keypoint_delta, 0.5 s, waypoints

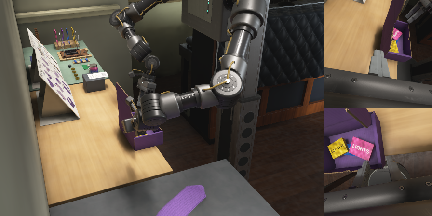R -107 771 1450, -27 91 -31, -46 16 87, 38. L -122 685 1116, -32 57 75, 91 -2 41, 0. Base. Camera 1650, 0 48 88, 100 1 0

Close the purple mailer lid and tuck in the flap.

R498500500500500500500500500 L499500500498500500498500499 B500500500
